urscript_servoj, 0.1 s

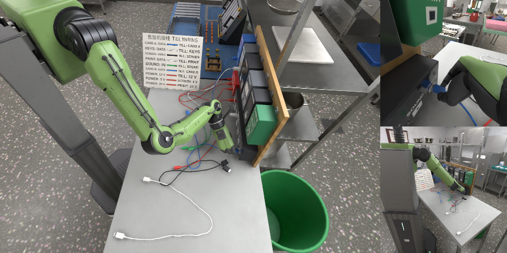R joints -11 45 93 -96 147, 327 -572 877, 31 -35 -88, -71 -71 3, 3, tips 14 34 124, 16 59 125, 7 45 63, -11 43 55. Torso joints 800. Base. Camera -148 -702 1628, 47 38 -79, 65 -76 2
servoj([-0.1874, 0.7866, 1.6232, -1.6705, 2.5725])
rq_move(247)
set_thumb([0.014, 0.034, 0.124])
set_index([0.016, 0.059, 0.125])
set_middle([0.007, 0.045, 0.063])
set_ring([-0.011, 0.043, 0.055])
set_torso([0.800])
set_base([0.000, 0.000, 0.0000])

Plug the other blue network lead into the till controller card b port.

servoj([-0.1647, 0.7853, 1.5990, -1.6505, 2.5559])
rq_move(255)
set_thumb([0.020, 0.059, 0.113])
set_index([0.021, 0.032, 0.112])
set_base([0.000, 0.000, 0.0006])
